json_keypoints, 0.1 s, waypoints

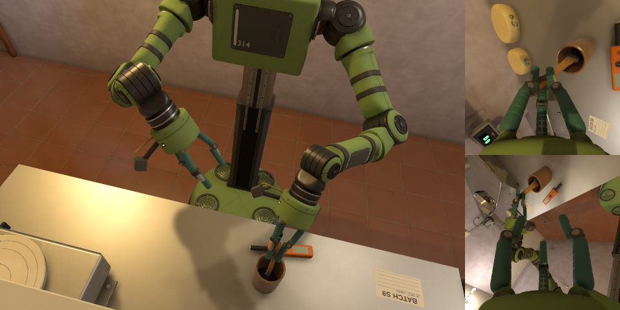R 545 -29 322, 14 60 -78, -14 -77 -62, 62. L 634 148 198, 60 -21 -77, -79 -24 -56, 14. Camera 921 77 883, -61 -9 -79, -22 97 6
{"right": {"points": [528.2, -101.5, 416.4, 551.2, 2.6, 347.6, 539.8, -60.9, 296.7]}, "left": {"points": [561.3, 173.1, 289.9, 620.1, 143.9, 188.0, 647.3, 152.2, 207.0]}}

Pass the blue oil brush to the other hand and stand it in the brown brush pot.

{"right": {"points": [528.4, -101.1, 416.4, 550.9, 2.9, 347.4, 539.6, -60.9, 296.7]}, "left": {"points": [561.0, 172.8, 271.4, 621.8, 144.0, 171.0, 644.9, 151.3, 187.1]}}
